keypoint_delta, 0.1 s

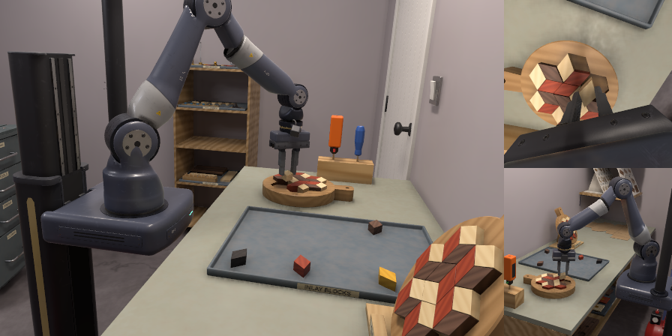R 119 319 1137, 0 100 0, -94 0 -35, 28. Base. Camera 404, 1 27 96, 100 -4 0

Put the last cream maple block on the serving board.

R500507500475500491525500510 B500500500
